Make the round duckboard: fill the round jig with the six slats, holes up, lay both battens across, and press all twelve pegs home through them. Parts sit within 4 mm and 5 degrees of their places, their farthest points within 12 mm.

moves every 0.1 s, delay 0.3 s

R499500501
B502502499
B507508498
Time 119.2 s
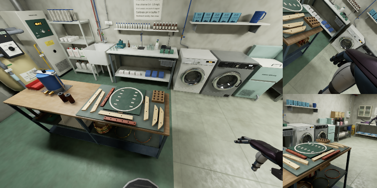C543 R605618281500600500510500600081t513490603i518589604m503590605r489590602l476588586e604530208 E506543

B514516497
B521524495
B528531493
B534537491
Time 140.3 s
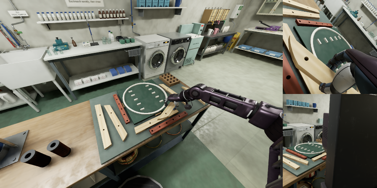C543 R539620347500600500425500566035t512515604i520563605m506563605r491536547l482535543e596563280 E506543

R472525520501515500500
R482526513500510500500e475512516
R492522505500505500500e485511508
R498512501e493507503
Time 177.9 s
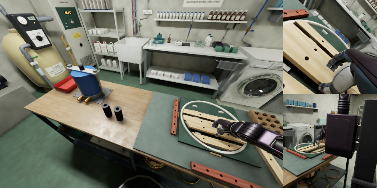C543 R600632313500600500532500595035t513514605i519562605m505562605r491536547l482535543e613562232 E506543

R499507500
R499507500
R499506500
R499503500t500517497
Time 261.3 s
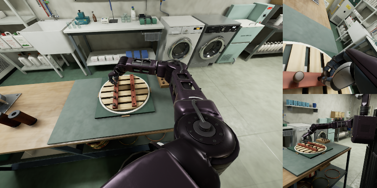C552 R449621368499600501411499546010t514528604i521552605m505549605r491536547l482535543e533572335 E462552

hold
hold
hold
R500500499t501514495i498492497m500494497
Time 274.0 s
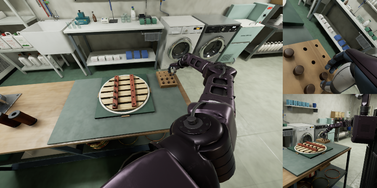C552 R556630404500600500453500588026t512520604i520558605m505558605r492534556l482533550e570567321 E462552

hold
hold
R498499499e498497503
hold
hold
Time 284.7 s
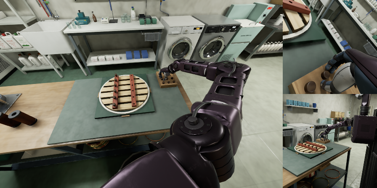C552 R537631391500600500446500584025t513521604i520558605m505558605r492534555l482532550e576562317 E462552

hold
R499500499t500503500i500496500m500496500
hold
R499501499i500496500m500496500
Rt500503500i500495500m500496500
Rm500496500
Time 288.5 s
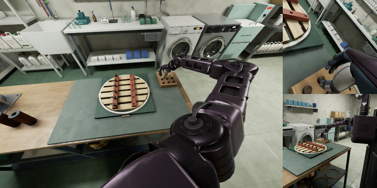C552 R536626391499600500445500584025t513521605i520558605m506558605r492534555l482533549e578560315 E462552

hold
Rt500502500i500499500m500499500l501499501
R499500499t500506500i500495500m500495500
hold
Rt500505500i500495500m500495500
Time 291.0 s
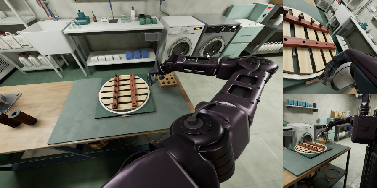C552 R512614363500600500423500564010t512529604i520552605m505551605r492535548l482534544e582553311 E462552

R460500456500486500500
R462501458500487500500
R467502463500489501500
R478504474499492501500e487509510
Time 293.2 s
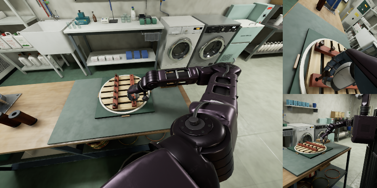C552 R484618331500600500406500534010t513529604i520552605m505551605r491536547l482535543e572564320 E462552

R500509499
R500509500
R500507500
R499505499t502518493i497487495
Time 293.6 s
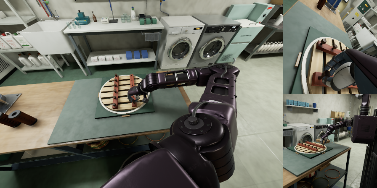C552 R484622331500600499406500534009t513529604i521552605m505551605r491536547l482535543e572565320 E462552

hold
R500502500
hold
hold
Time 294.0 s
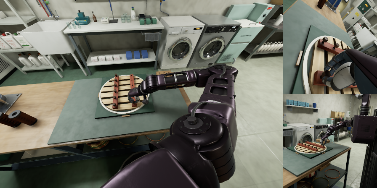C552 R484624331500600500406500534009t513529604i520552605m505550605r491536547l482535543e572566320 E462552

hold
Rt501509497i499493498m500496498
R500500499t500501500i500499500m500499500
Rt500498500i500502500m500502500
R499499499t500497500i500504500m500505500
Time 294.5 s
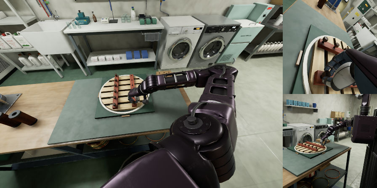C552 R484624331500600500406500534010t512529604i520552605m505550605r491536547l482535543e572566320 E462552

R499494499t500494500i500506500m500507500r500500501l500500501
R500488500t500494500i500506500m500506500r500500503l501498503
R502487502i500502500r500499504l500499503
R506489506500502500500r500498506l501498503
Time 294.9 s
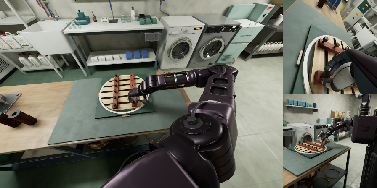C552 R484624331500600499406500534016t512526604i520555605m505554605r491536547l482535543e572566320 E462552

R517494517500505500500l500499504
R528498528500509500500
R536499535500511500500r500500502
R540500538501512500500l501500501
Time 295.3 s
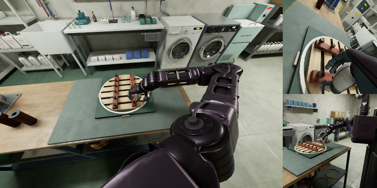C552 R486619333500600499407500536025t512521604i520559605m505559605r491534553l482533547e573564319 E462552

R541500539501512500500
R541500539500512500500m501500500
R541500540500512499500
R541500540500513499500
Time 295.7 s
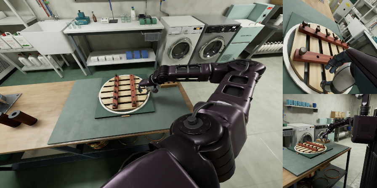C552 R501619348500600500413500550025t512521604i520558605m505559605r491534555l482533549e580557313 E462552

R540499540501513500500
R540499539501512500500
R541500539500512499500
R540501539500512499500
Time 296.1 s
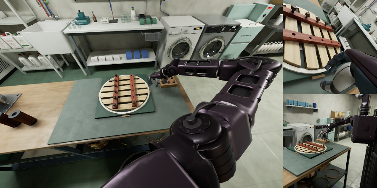C552 R518619364500600499423500564025t512521604i520558605m506559605r491534555l482533550e583552309 E462552

R539502539501512500500
R538505537501512500500
R532515530500510499500
R521524521500507499500
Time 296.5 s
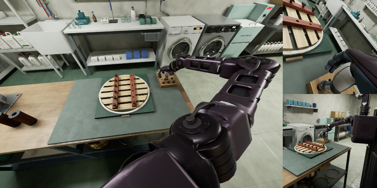C552 R535619381500600499435500576025t512521604i520558605m506559605r491534555l482533550e583553310 E462552

R510527511
R503523503
R500513499
R499504499
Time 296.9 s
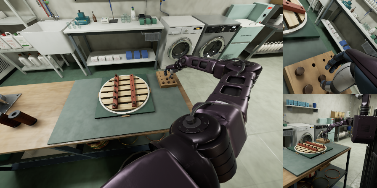C552 R547626392500600499445500584025t512521604i520558605m506559605r491534555l482533550e579558314 E462552

hold
hold
hold
hold
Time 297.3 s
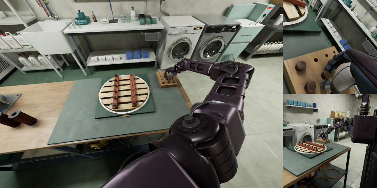C552 R547631393500600500446500584025t512521604i520558605m506559605r491534555l482533550e578561315 E462552

R498499499
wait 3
Rt500504500i500495500m500495500
R499500499
Rt500504500i500494500m500495500
Rt500503500i500494500m500495500
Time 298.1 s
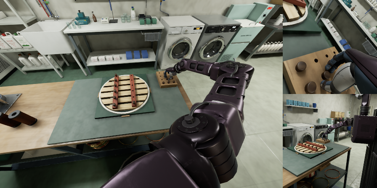C552 R547631393500600500446500584025t512521604i520558605m506558605r491534555l482533550e578561315 E462552

Rt500503500i500494500m500495500
Rt500501500m500495500
Ri499498499m500499500
R499498499t501506498i499496498m499498498r500500499
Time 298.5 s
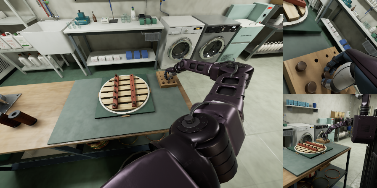C552 R547631393500600500446500584014t512525604i520551606m506552605r491534555l482533550e578561315 E462552

R499490498t502513496i499493497m499495497r500500497l500500498
R499479499t502516495i499492497m499494497
R499467499t502514496l501500498
R496462497i498492497r500500498l501501498
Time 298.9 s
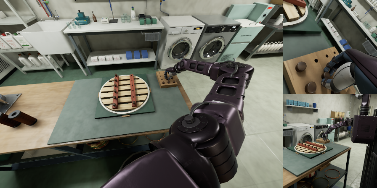C552 R547631393500600500446500584012t512525604i520550605m505550605r491534555l482533549e578561315 E462552

R486468489500497500500r500500498
R475478481500493500500r500500498l500500498
R463488473500489500500
R455495467500487500500r500500498l500500498
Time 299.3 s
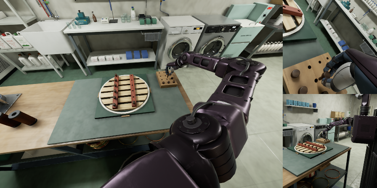C552 R546618392500600500445500584010t512526604i521550605m505549604r491534552l483533547e580557313 E462552

R451499464500486500500
R450500464500486500500
R450500464499486501500t501514496i498491497r500501498l500501499
R451500464499486501500
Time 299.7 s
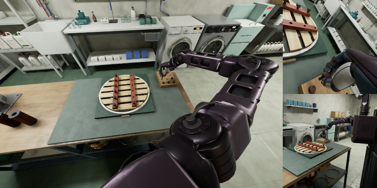C552 R531614381501600500433500574010t512526604i521550605m505549604r492534550l482533544e582553311 E462552

R450499463499486500500
R451499464500486500500
R451500464500486500500
R452500464500486501500e483515516
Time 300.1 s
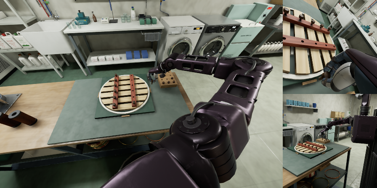C552 R511614366500600500420500560010t512527604i521549605m505549605r492535548l482534543e581555312 E462552

R454500466500487501500e481514516
R459501470500488500500e479514516
R473504480499492500500
R486506489
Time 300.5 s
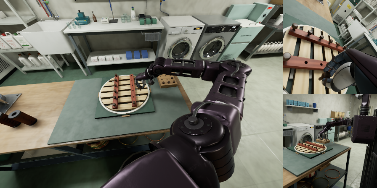C552 R492614352500600500410500543010t512527604i521549605m505549605r492535548l482534543e576561317 E462552

R496505496500499500500
hold
hold
R499499499
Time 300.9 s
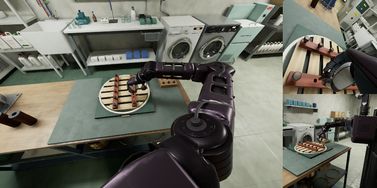C552 R482616344500600500406500534010t512527604i521549605m505549605r492535548l482534543e569565322 E462552

hold
R499501499t502518493i497489496m500493497r500501499l500501500
R500506499t503519493i497488496
R500508499
R500508500m500492497
R499508499
R499509499
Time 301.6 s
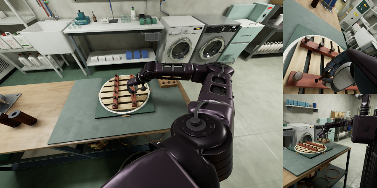C552 R482617344500600500406500534010t512527604i520550606m505549605r492536547l482535543e569566322 E462552

R499509499
R500509499
R500508499
R500507499
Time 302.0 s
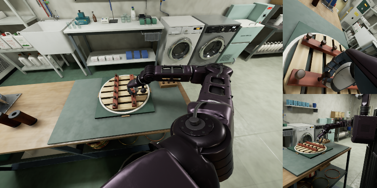C552 R482621344500600500406500534010t512527604i520550606m505549605r492536547l482535543e568567322 E462552

hold
R500503500
hold
hold
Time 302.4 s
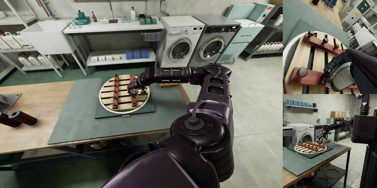C552 R482624344500600500406500534010t512527604i520550606m505549605r492536547l482535543e568568323 E462552

hold
R500500499t501510497i499493498m500496498
Rt500501500i500499500m500499500
Rt500498500i500502500m500502500
R500499500t500496500i499504500m500504500
